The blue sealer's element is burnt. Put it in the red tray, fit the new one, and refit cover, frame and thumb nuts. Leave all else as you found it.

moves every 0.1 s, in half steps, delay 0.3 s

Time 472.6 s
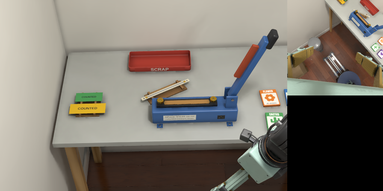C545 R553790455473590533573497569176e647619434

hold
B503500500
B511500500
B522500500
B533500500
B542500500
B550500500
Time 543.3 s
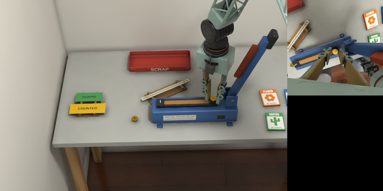C545 R552840582501600500584499446033e579650535

R498498499502580501500
R499500502502578501500
R500500500500578500500
R500500500500578500500
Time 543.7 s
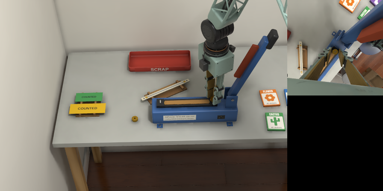C545 R553839582502600500538499407033e579650535

R500500500501580498500
R500500500501580498500
R500500500502580501500
R500500500502578501500
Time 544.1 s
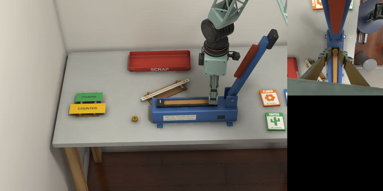C545 R552839582501600500478500402033e579650535

R500500500500578500500
R500500500500578500500
R502500501503580500500
R500500500503580500500
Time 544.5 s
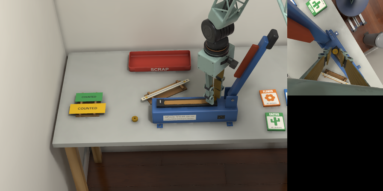C545 R552839582501600500426501433033e579650535

R498500499500578500500
R500500500500578500500
R500500500502580501500
R500500500502580501500
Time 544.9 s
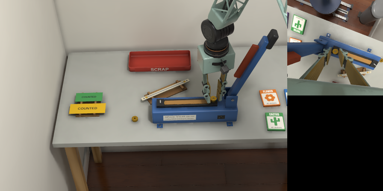C545 R553839582501600501402502481033e579650535

R500500500500578500500
R500500500500578500500
R500500500501580498500
R500500500503580500500
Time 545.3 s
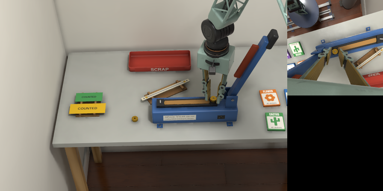C545 R552839582501600500412501548033e579650535

R500502500502578501500
R500500500500578500500
R500500500500580500500
R500500500502580501500
